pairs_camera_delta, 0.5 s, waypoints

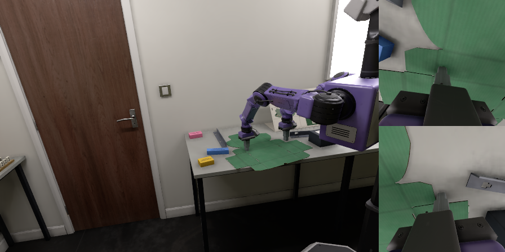R 661 87 1526, 10 93 35, 95 -20 26, 0. L 373 147 1449, 10 93 35, 94 -20 26, 0. Base. Camera 695, -10 -93 -35

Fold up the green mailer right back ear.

R: position x=-1 y=+6 z=+2 rotation rx=-0.3 ry=-0.4 rz=+0.3 | L: position x=+0 y=+8 z=+3 rotation rx=+0.0 ry=+0.1 rz=-0.2 grip=+1 | base forward=+0 left=+0 turn_left=+0.0
